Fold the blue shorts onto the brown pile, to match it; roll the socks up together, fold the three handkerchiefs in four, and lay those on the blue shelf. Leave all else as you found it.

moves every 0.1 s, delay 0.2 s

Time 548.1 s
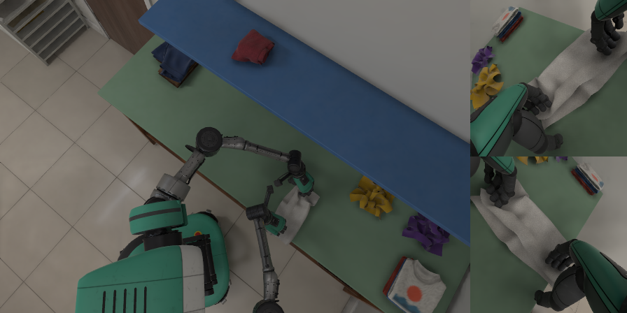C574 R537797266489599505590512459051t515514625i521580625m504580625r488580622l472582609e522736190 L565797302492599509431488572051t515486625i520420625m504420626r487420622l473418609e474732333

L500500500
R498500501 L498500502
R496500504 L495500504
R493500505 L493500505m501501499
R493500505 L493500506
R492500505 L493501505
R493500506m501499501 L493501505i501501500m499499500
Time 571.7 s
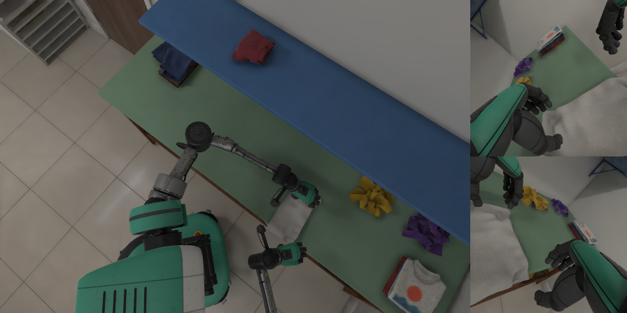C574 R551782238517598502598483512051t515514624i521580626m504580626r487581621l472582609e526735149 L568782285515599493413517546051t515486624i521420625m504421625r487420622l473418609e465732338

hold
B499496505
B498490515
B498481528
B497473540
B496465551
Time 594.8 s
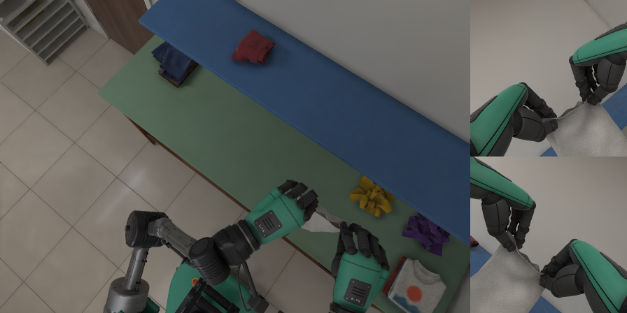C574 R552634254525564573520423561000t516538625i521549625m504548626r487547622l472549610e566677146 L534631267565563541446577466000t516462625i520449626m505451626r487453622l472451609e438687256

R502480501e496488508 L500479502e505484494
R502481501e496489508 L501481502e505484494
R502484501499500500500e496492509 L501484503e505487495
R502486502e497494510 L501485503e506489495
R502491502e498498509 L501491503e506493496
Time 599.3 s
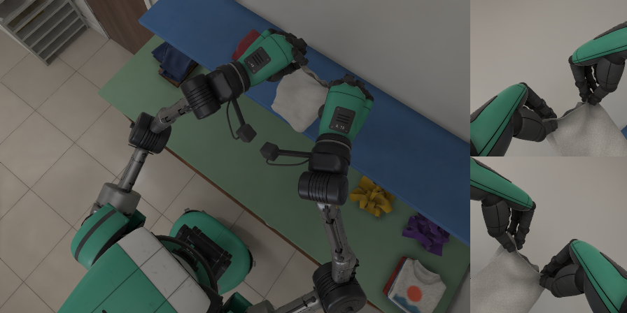C574 R548620322526564572521423561000t516538625i521549625m504548626r487547622l472549610e557671222 L531617336566564540446577467000t516462625i520449626m505451626r487453622l472451609e439676321

hold
hold
hold
hold
hold
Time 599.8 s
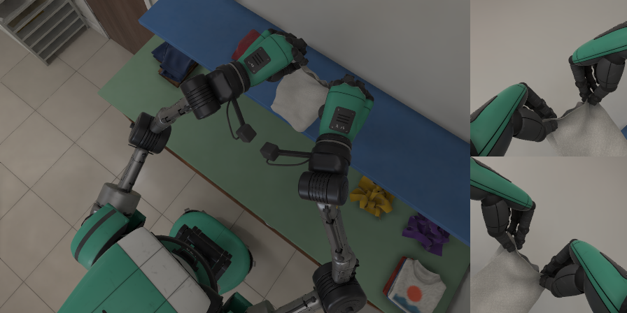C574 R548620322526564572521423561000t516538625i521549625m504548626r487547622l472549610e557671222 L531617336566564540445577467000t516462625i520449626m505451626r487453622l472451609e439676321

hold
hold
hold
hold
hold
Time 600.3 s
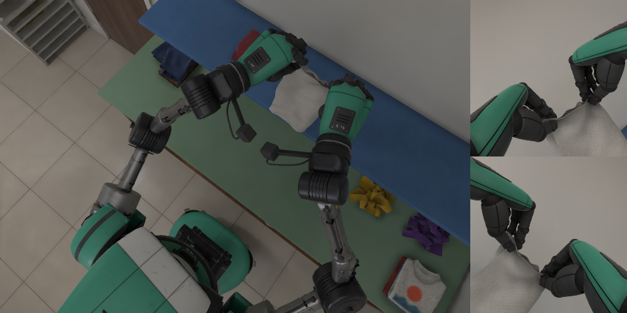C574 R548620322526564572521423561000t516538625i521549625m504548626r487547622l472549610e557671222 L531617336566564540446577467000t516462625i520449626m505451626r487453622l472451609e439676321

hold
hold
hold
R495502497500499500500 L495502497
R490505495500498500500 L491505493500501500500
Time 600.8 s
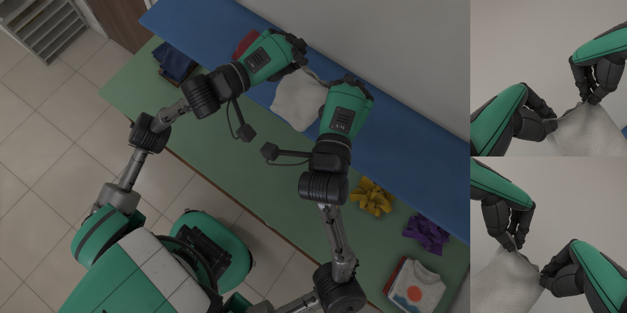C574 R548620322526564572521423561000t516538625i521549625m504548626r487547622l472549610e556671222 L531617336566564540446577467000t516462625i520449626m505451626r487453622l472451609e439676321

R485510492500497500500 L487509490
R483513491500496500500 L486512489
R487516493 L489516491499501501500
R493518497500497501500 L494519495
R498522500 L499523498
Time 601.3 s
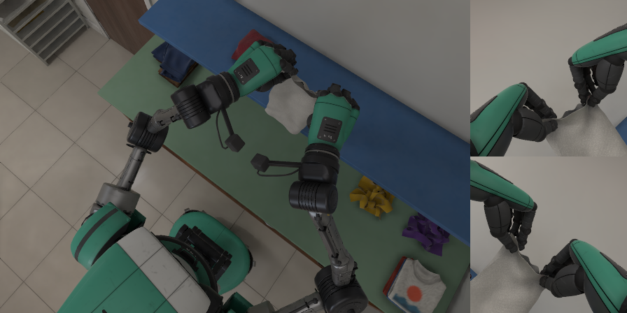C574 R542624319523564573518423561000t516538625i521549625m504548626r487547622l472549610e558674220 L525621333567563540446577468000t515462625i520449626m505451626r487453622l472451609e436680323

R500526501 L501526500
R501526501 L502525501500501500500
R501522502 L502522502
R503516505 L503516505
R506510508 L506511508
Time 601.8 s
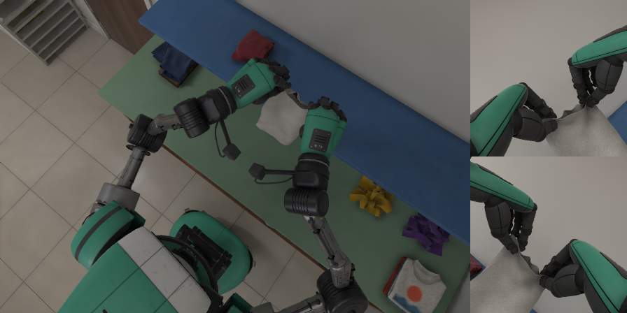C574 R542637320521564574518423561000t516538625i521549625m504548626r487547622l472549610e562683216 L525634332567564538445577468000t515462625i520449626m505451626r487453622l472451609e431691326

R511508514 L511507514
R514506519 L515507519
R516506522 L517506522
R516506521e497498506 L516506522
R515506520e497499506 L515505520500500500500
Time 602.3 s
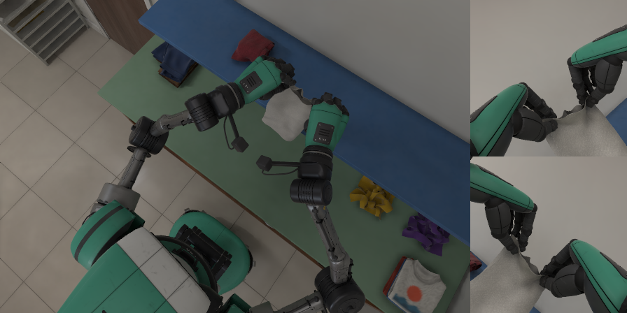C574 R548641327521564574518423562000t516538625i521549625m504548626r487547622l472549610e561686219 L531639340567564538444577468000t515462625i520449626m505451626r487453622l472451609e433694325

R514505517500500499500 L513505518
R513507517 L513506517500500501500
R513506517499500500500 L514506518
R513506517 L514506518
R513506517 L513507518
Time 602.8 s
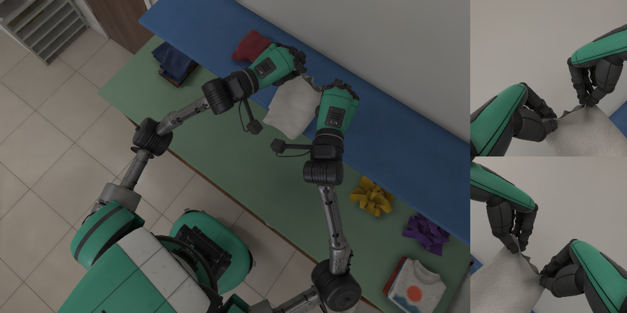C574 R555645337521565573518424563000t516538625i521549625m504548626r487547622l472549610e559686222 L539642350566565538443576468000t515462625i520449626m505451626r487453622l472451609e436693324

R512507517 L513507517
R513507517 L513506517500499500500
R512508516500500500500 L513507517
R513508516499500500500 L513508518500500500500
R512508517 L513509518
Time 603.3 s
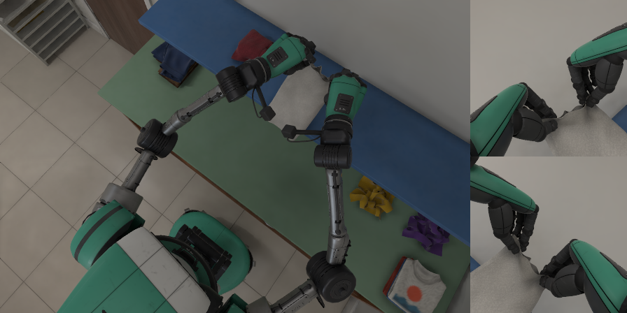C574 R561648345521565573518424563000t516538625i521549625m504548626r487547622l472549610e557686226 L545646358565566538443576467000t515462625i520449626m505451626r487453622l472451609e439692323

R513508517 L513508517499500501500
R512509516 L512509517
R512509515500501500500 L512509516
R512510515499501500500 L512510516
R512510516 L512511516
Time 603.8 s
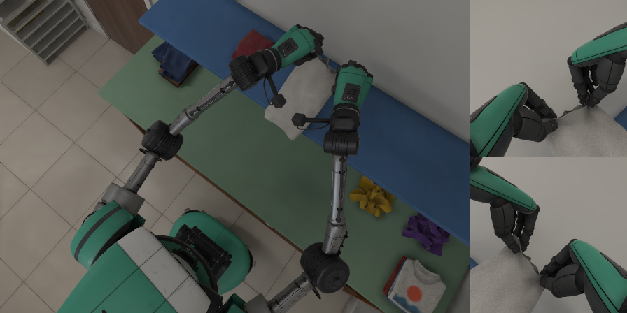C574 R568653353520566572518425564000t516538625i521549625m504548626r487547622l472549610e554686231 L552650367565567537442574467000t515462625i520449626m505451626r487453622l472451609e444690320

R512511516 L512512516500500501500
R511512515499500500500 L512512516
R511511513 L510510514
R509509511 L509510512500499500500
R506507509500500500500 L507507509
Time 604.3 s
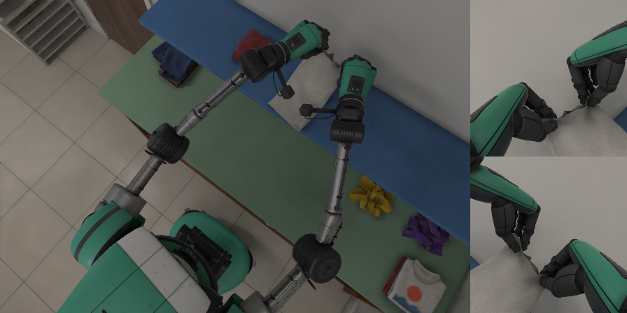C574 R574659361520568570518427565000t516538625i521549625m504548626r487547622l472549610e549685237 L559656375564568536441574467000t515462625i520449626m505451626r487453622l472451609e449686317

R504505506 L504505506
R503502503 L502503503500500501500
R501501501
L500499499500500500500
hold
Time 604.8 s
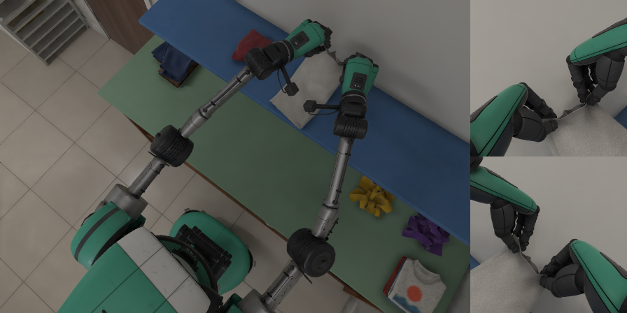C574 R577662365520568570518427565000t516538625i521549625m504548626r487547622l472549610e545683241 L562660379563568536441573466000t515462625i520449626m505451626r487453622l472451609e453683313

L499499500
hold
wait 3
R502500503501500500500 L502501503501500499500
R505502507503500500500 L503503507502500497500
R505506509504500499500 L504507508502500496500
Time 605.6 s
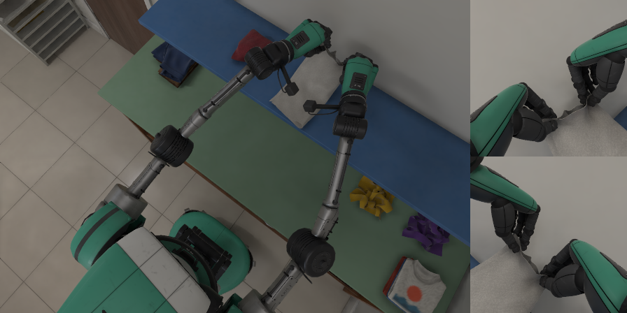C574 R577662365520568570518427565000t516538625i521549625m504548626r487547622l472549610e545684241 L561660379563568537441573466000t515462625i520449626m505451626r487453622l472451609e453683313

R505510508505500498500 L503512507502500495500
R501514504504500499500 L501516503502500496500
R498515498503500499500 L498518499
R495511494e513514489 L496512496501500499500
R493505492501500500500e512509489 L494505493e488516508
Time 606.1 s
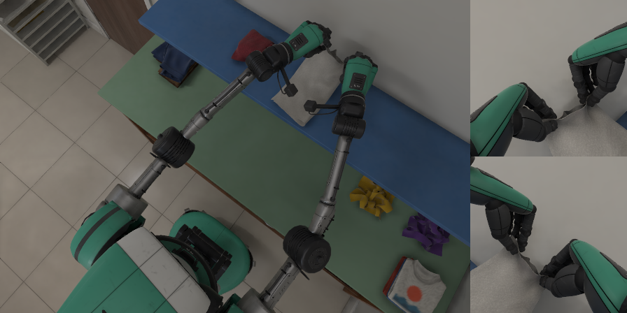C574 R579666368521563575517422561000t516538625i521549625m504548626r487547622l472549610e544686243 L563664382568563539446578469000t515462625i520449626m505451626r487453622l472451609e453687314

R490499489 L490500490500500499500e485515510
R487498487 L488497486
R486497485 L486497485
R486497485 L486497484
R487499485 L487499485
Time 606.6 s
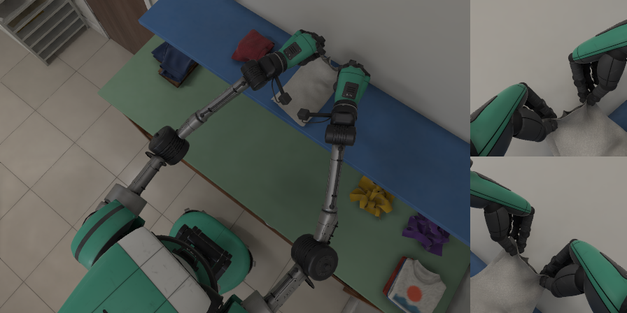C574 R575668364522562576517421559000t516538625i521549625m504548626r487547622l472549610e550693237 L559667378568561540447579469000t515462625i520449626m505451626r487453622l472451609e447697318

R487500486500500500500 L488500486
R488502487 L488502487
R488503488501500500500 L489504487
R488505487 L489505487501500499500
R488506487 L489507488
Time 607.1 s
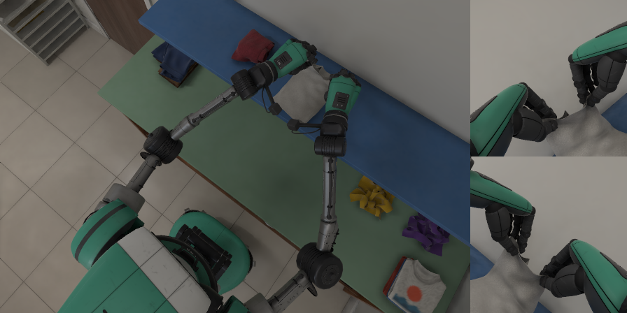C574 R568668357522561576517421559000t516538625i521549625m504548626r487547622l472549610e554698231 L552667371568561540447579469000t515462625i520449626m505451626r487453622l472451609e440704321

R489506487 L489507488
R488507488 L489507488500501500500
R489506488501500500500 L489507488
R489507488 L490508488500500499500
R489508489501499500500e504508489 L490509489
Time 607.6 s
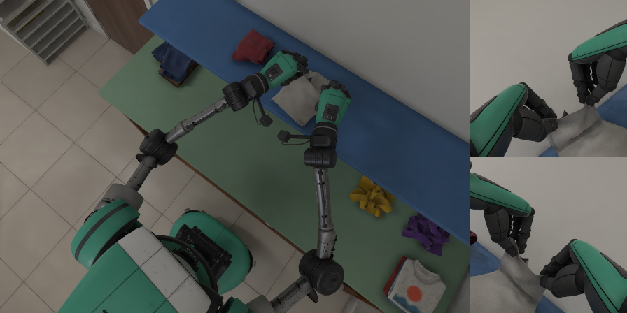C574 R562671351522561576517421558000t516538625i521549625m504548626r487547622l472549610e557704226 L547670365569560540448580470000t515462625i520449626m505451626r487453622l472451609e434712322

R490509489501499500500 L490510489501500499500
R490510489 L490510490
R490511489501500500500 L491512490
R491510491 L492511491500501499500
R492509492501500499500 L493510492
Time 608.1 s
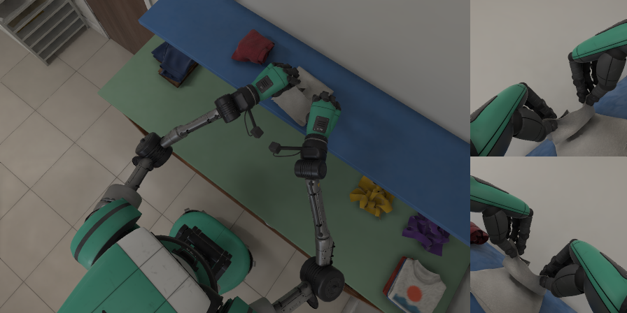C574 R557676345522559578517419557000t516538625i521549625m504548626r487547622l472549610e558709221 L541675359570558541450581471000t515462625i520449626m505451626r487453622l472451609e429719321

R494507494 L495508494
R496506496 L497505496500500500500
L498502498
hold
hold
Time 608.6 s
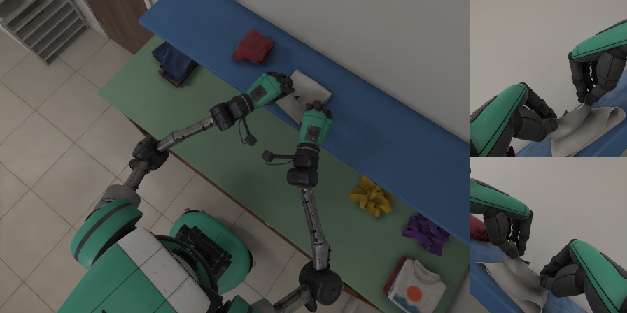C574 R553680341523558578516418556000t516538625i521549625m504548626r487547622l472549610e558714218 L538679356571557541450582471000t515462625i520449626m505451626r487453622l472451609e425724320

hold
R496503497502500500500 L497503498501500499500
R493506494504500500500 L494507495502500497500
R491508492504500499500 L493509493503500496500
R491507492504500499500 L493509494502500496500
R492508492504500499500 L494508494502500497500
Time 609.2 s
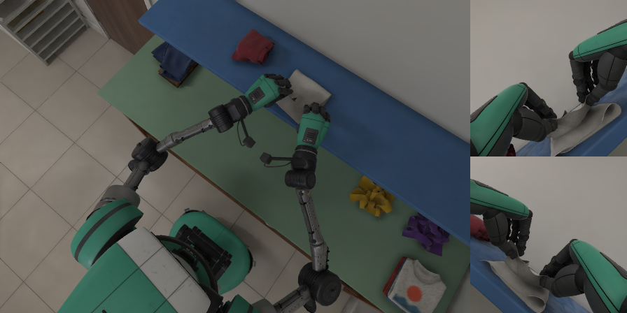C574 R552682340523556580516417554000t516538625i521549625m504548626r487547622l472549610e558716217 L537681355572556541452583472000t515462625i520449626m505451626r487453622l472451609e423726320

R493508492504500499500 L495508494502500497500e491510496
R496504495503500499500 L497505496
hold
hold
hold
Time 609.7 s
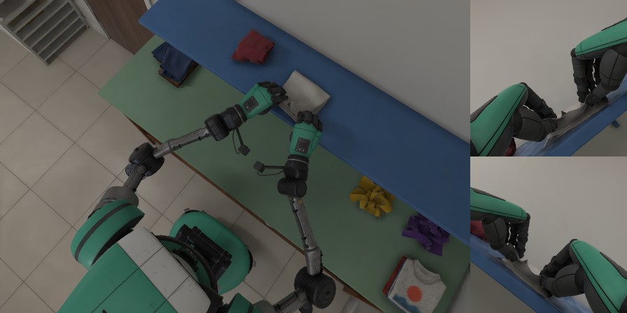C574 R548685337524550583514413548000t516538625i521549625m504548626r487547622l472549610e557723213 L534685352575550544457587475000t515462625i520449626m505451626r487453622l472451609e419732317

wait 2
R500499499t501518493i499492496m500496497r500502500l500501500 L499498500t501483494i500510497m500504498r500498500l500499500
R500498499t500507497i500504501m500505499r500509501l499507500 L499497499t500494497i501497500m499495499r500492500l499493500
R500497498t500494499i500513501m500515500r500516501l499518501 L499497499t500506499i501489500m499486499r500483500l499484500
R499497498t500488500i500515501m500513500r500518501l500520500 L499497498t500511500i500485500m500487499r499480502l500482500
Rt500486501i500517500m500514500r500511499l501512499 Lt500513501i500488498m500487500r500488500l501489500
R499498499t500492500i500507499m500507500r500505499 L499497499t500507501i500492499m500494501l501494500
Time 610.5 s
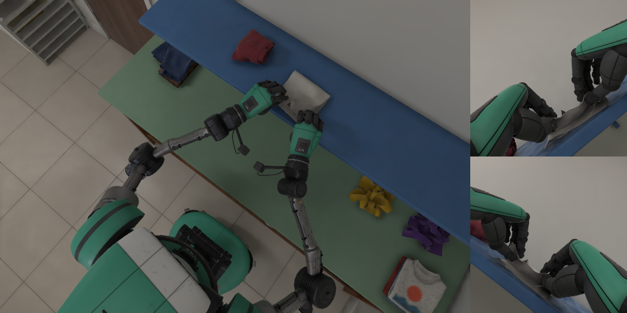C574 R548684337524550583514413548000t515540624i521554626m504554625r487556622l471557610e557723213 L534684352575550543457587475001t515461623i521446627m504445625r487445622l471444609e419732317

R499497499 L499498499i500497500
L499498499
L499499499
hold
hold
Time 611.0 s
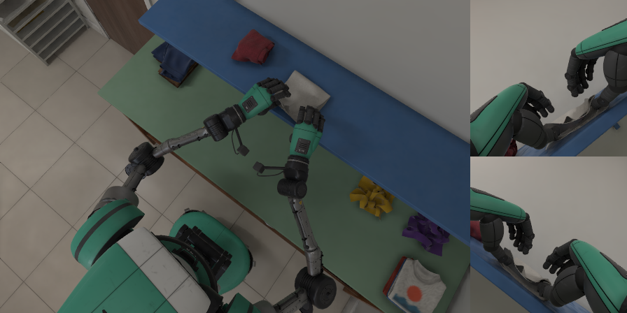C574 R548683336524550583514413548025t516527624i521567625m504566625r487567622l472569609e557723213 L534683352575550543457587475025t515473625i521433625m504434626r487433622l472431610e419732318

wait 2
R497499496e503497496 L497499497
R494499492e503498494 L495499494
R492499488 L491499490
R490499486 L489500487
R490499485499499500500 L488500486
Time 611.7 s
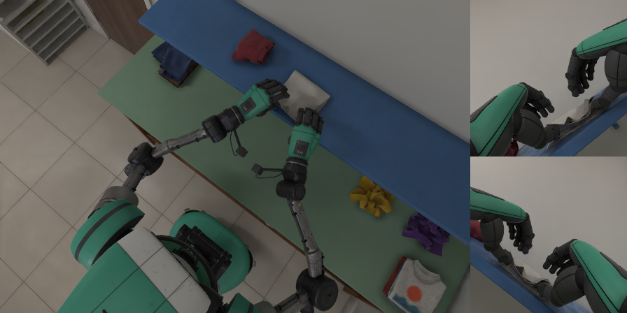C574 R547683334524550583514413548025t516527624i521567625m504566625r487567622l472569609e558722212 L532683350575550544457587475025t515473625i521433625m504434626r487433622l472431610e418732317

R491498485 L488499486
R493497485499500500500 L487498487499500501500
R493496485498500501500 L486496488
R494494485497500501500 L485494489499500502500
R495493485497500501500 L485494489498500503500
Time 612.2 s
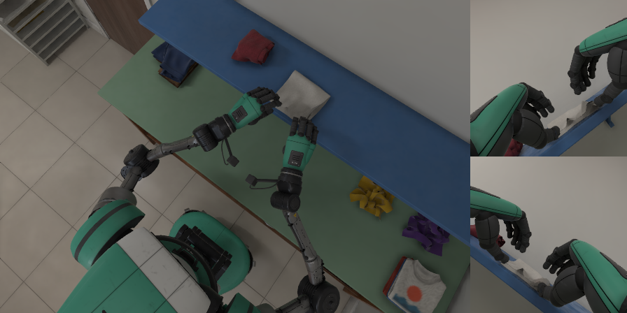C574 R542682326523551583514414549025t516527624i521567625m504566625r487567622l472569609e559723208 L526683343575551543456586474025t515473625i521433625m504434626r487433622l472431610e414734316

R496493485497500500500 L485493490498500503500
R497494485496500501500 L486494490498500504500
R498494486495500501500 L485493491498500504500
R498494486495500501500 L485493491498500504500
R499494487496500501500 L486494493498500504500
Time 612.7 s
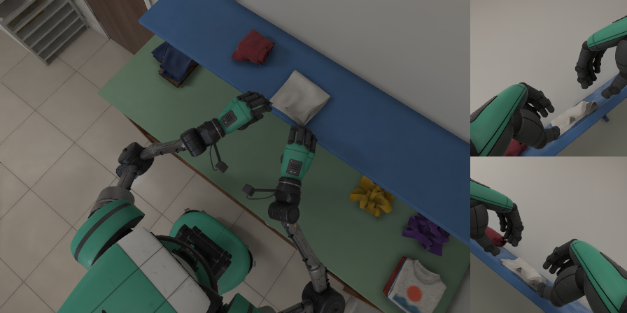C574 R540680319522556580515417554025t516527624i521567625m504566625r487567622l472569609e561720204 L518680338572556542452583472025t515473625i521433625m504434626r487433622l472431610e409733318

R499494489497500501500 L488495494498500503500
R500495492497500501500 L491496496498500502500
R501497494 L493497497499501502500
L496498499
R500499499 L499499499
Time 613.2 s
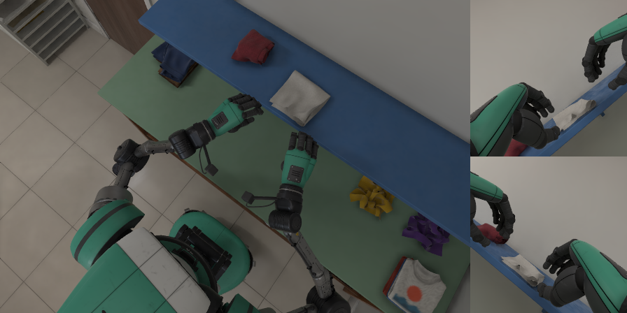C574 R539677313521561576517421559025t516527624i521567625m504566625r487567622l472569609e563715202 L511678335569561540447579469025t515473625i521433625m504434626r487433622l472431610e406729320

R499499500
hold
hold
B499496500
B498489500
B496480500
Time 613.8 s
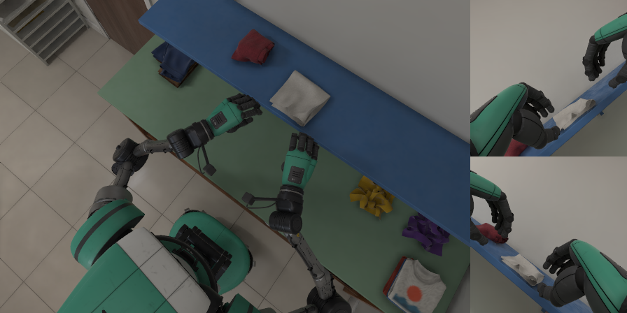C574 R539677312521561576517421559025t516527624i521567625m504566625r487567622l472569609e564715201 L511677335569561539447579470025t515473625i521433625m504434626r487433622l472431610e406729320

B495472499
B493464499
L502499497 B492458499
B490453500
B490449500
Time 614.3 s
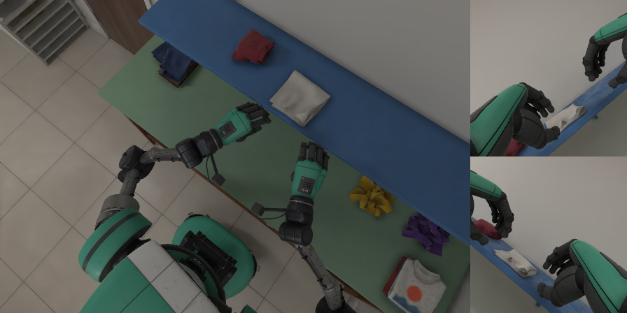C574 R547677304522562576517421559025t516527624i521567625m504566625r487567622l472569609e571715193 L518677326569561539447579470025t515473625i521433625m504434626r487433622l472431610e414729312

B489446499
B489445499
B489445499
B490446499
B490449499
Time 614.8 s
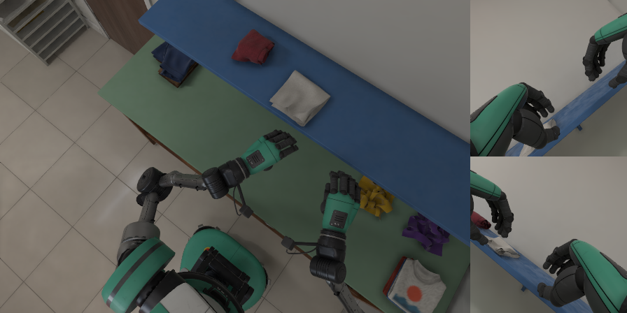C574 R564677283522561576517421559025t516527624i521567625m504566625r487567622l472569609e588715172 L536677306569561539447579470025t515473625i521433625m504434626r487433622l472431610e431729292

B491454499
B492460499
B493467500
B495474500
B497482500
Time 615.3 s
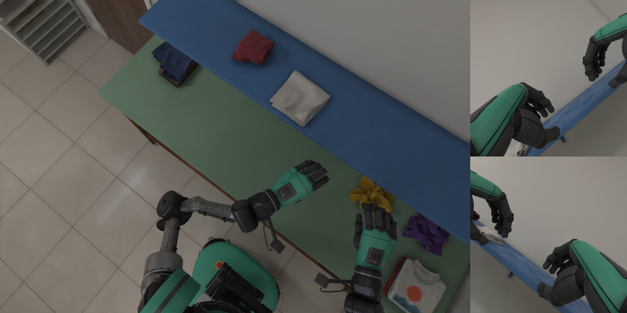C574 R582677263522561576517421559025t516527624i521567625m504566625r487567622l472569609e605715153 L554677286569561539447579470025t515473625i521433625m504434626r487433622l472431610e448729273

B498491500
hold
hold
hold
hold
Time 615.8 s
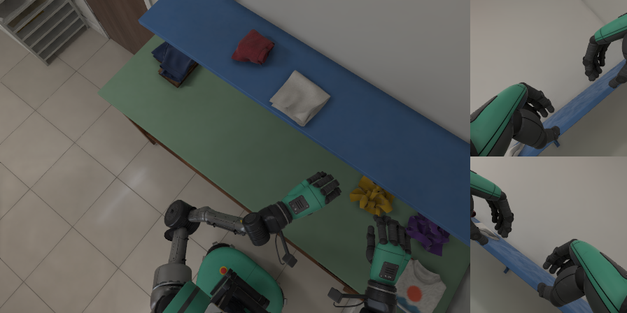C574 R587677257522561576517421559025t516527624i521567625m504566625r487567622l472569609e610715146 L559677280569561539447579470025t515473625i521433625m504434626r487433622l472431610e453729266

hold
R501501499 L501501499
R500505501e497512504 L500505501e503508499
R499512501e496525509 L499512502e506517500
R500521502e496536512 L500521502e508526501
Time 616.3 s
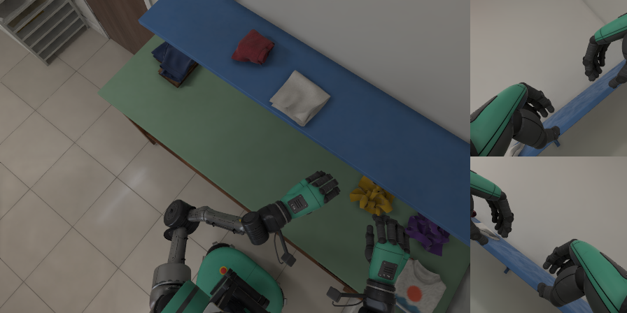C574 R587677257522561576517421559025t516527624i521567625m504566625r487567622l472569609e609717147 L559678280569561539447579470025t515473625i521433625m504434626r487433622l472431610e453729266

R502526502e496540512 L502526501e508531501
R502529501e495541510 L502530500e506533500
R501528500500500501500e496538509 L501528500499500500500e505531501
R500524499e498534510 L499524500e506528503
R499522500e499532511 L499521500500500500500e507527504
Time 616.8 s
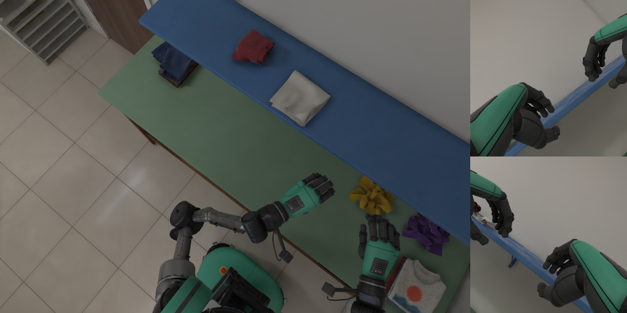C574 R587690258522562576517421559025t516527624i521567625m504566625r487567622l472569609e607737152 L559691281569561539446579470025t515473625i521433625m504434626r487433622l472431610e456745266

R500522500e500531511 L500522500e507527504
R500522500e500531511 L500522500e507527504
R500521500e500530512 L500521500e508527505
R500521500e500531513 L500521499e508527505
R499520499e499531514 L500520499e509526506
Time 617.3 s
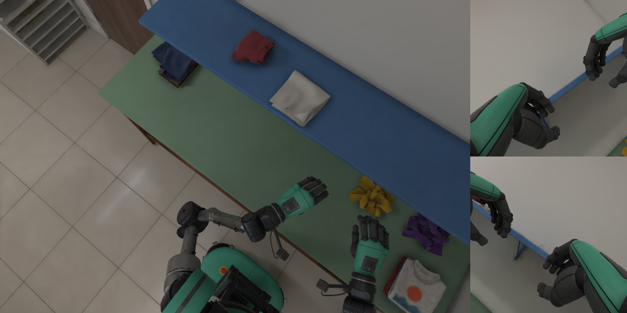C574 R587701258521562576518422559025t516527624i521567625m504566625r487567622l472569609e607750156 L559701281569562538446579469025t515473625i521433625m504434626r487433622l472431610e459757268

R499518499e499530515 L499518499e510525507
R499512498500500499500e500526519 L498512498501500500500e513522509
Re499517516 Le511513507
R498499498 L499499498
hold
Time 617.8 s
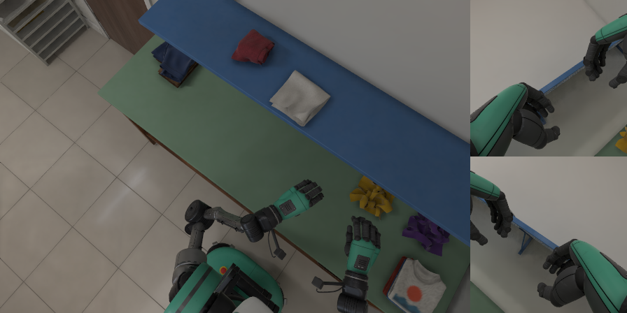C574 R587711258522562576517421559025t516527624i521567625m504566625r487567622l472569609e607767165 L558711280569561539446579470025t515473625i521433625m504434626r487433622l472431610e465771272

hold
hold
R502503501t499499500i500501500m500502500r500502500l500502500 L502503501
R507509500499500500500t499493500i500507500m500507500r500507500l500508500 L505509501499500501500t500505500i500495500m500495500r500494500l500495500
R513516498498501501500t500488500i500512500m500513500r500512500l500513500 L509516500498499502500t500511500i500489500m500489500r500489500l500489500
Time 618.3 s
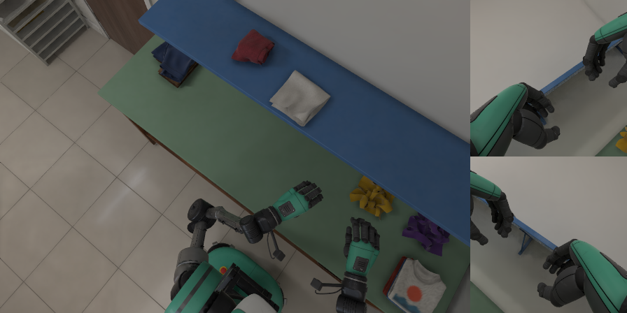C574 R586710257522562576517421559025t516527624i521567625m504566625r487567622l472569609e607767165 L558711280569561539446579470025t515473625i521433625m504434626r487433622l472431610e466770272

R521526496496501502500t500484500i500516500m500515500r501513500l501513500 L515525500498499504500t500515500i500485500m500484500r500485500l500485500
R527532496494501502500m500511500r500511500 L520532501497499505500t500513500i500487500m500487500r500487500l501490500
R530537497493501502500 L524536502496499506500l501494499
R531537498494501502500l500503500 L525536502496499506500l500497499
R531536499494501502500 L525535502496499506500
